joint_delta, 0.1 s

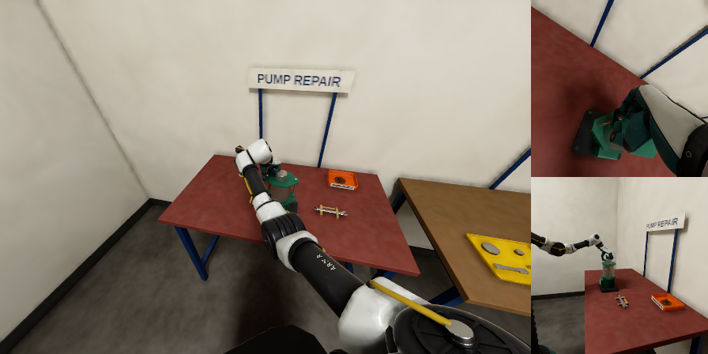R joints 54 -1 50 -27 -79 46, 676 -294 217, 0 0 -100, 69 -72 0, 10, tips 17 29 107, 18 65 108, 6 44 74, -10 40 66, -21 39 59. Torso joints 438. Base. Camera 74 -36 733, 73 -30 -62, -38 -92 0

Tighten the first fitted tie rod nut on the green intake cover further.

R501500498500501500501t500499500i500500500m500500500r500500500l500500500 B500500500
